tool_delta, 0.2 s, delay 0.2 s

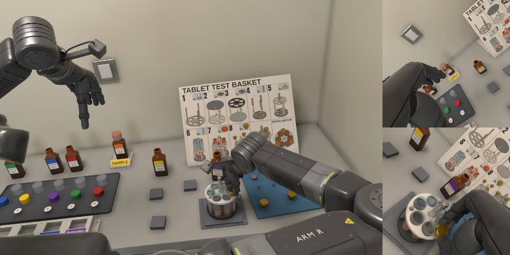R 48 611 661, 0 100 1, -25 -1 97, 17, tips 10 29 124, 19 62 128, 4 60 126, -9 41 57, -22 41 51. L -273 314 643, 0 100 0, -2 0 -100, 96, tips 15 12 123, 21 -106 124, 4 -106 125, -13 -107 122, -28 -104 102. Base. Camera 721, -6 51 86, 99 11 0

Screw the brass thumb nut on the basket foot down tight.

R500499502501500516483t511525492i500491498m499495500r500500500l500500500 L501500500 B500500500
